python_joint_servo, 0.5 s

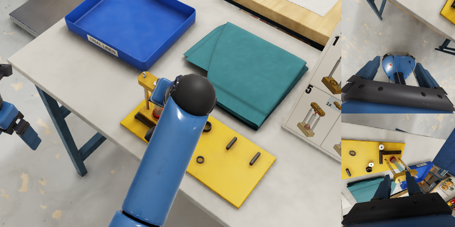R joints 8 13 101 26 -89 1, 595 -189 189, 44 38 -81, -3 91 41, 41. L joints -12 2 112 5 -108 -172, 443 121 131, 8 -9 -99, -11 -99 9, 94. Torso joints 806. Base. Camera 108 -373 912, 53 19 -83, 31 -95 -2
right.servo_j([0.139, 0.220, 1.771, 0.456, -1.549, 0.024])
right.gripper.move(0.041)
left.servo_j([-0.211, 0.031, 1.956, 0.080, -1.891, -3.008])
left.gripper.move(0.094)
torso.move(0.806)
base.move(0.000, 0.000, 0.000)

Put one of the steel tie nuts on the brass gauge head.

right.servo_j([0.115, 0.142, 1.803, 0.324, -1.414, -0.658])
